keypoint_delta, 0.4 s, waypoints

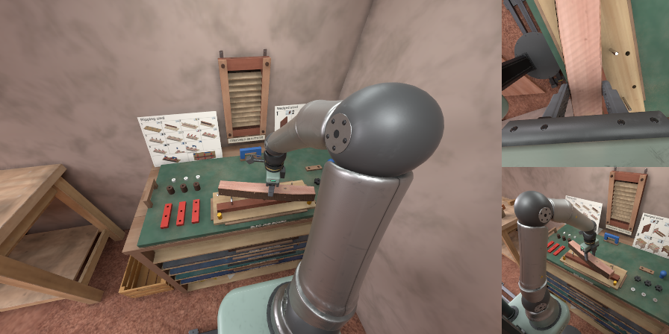R 83 541 443, 0 100 0, 9 0 100, 50. Base. Camera 718, 0 69 72, 100 0 0

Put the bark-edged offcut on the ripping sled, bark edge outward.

R508525475516499510483499489
